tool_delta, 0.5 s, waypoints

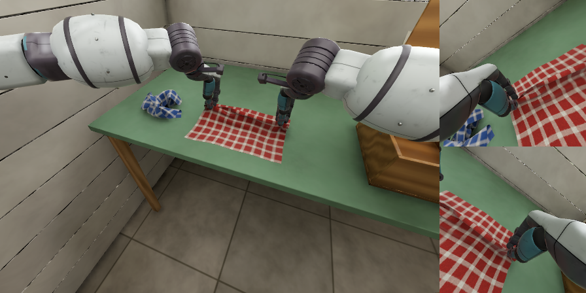R 213 372 496, 1 100 1, 32 -2 95, 0, tips 20 45 154, 31 62 155, 5 60 154. L -33 371 582, 0 100 0, -33 -1 -94, 0, tips 22 -50 151, 30 -68 154, 6 -66 152. Base. Camera 440, 0 72 69, 100 0 0

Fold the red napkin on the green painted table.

R501505484500500500501t503518494i499490496m501497498 L501494483500500500500t501492497i499508497m500502500 B500500500
